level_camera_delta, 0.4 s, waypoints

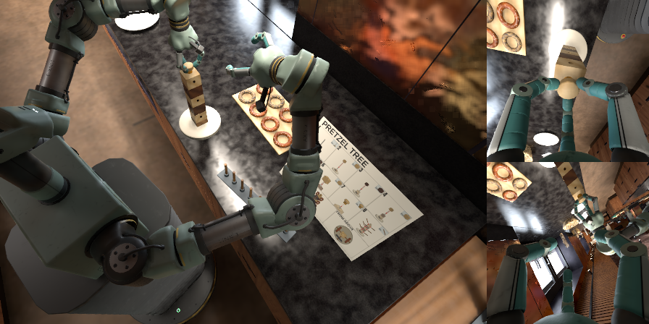R 20 478 572, -42 50 76, -62 -77 17, 75, tips 0 -28 147, 47 27 147, -47 27 147. L -190 655 769, -1 100 1, -28 0 -96, 30, tips 0 24 145, 19 -12 145, -20 -12 146. Base. Camera 1888, 1 87 50, 100 -1 0

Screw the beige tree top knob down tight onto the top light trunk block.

R500500500500500500501t500500500i500500500m500500500 L500501499500424500503t500501500i500500500m499500500 B500500500
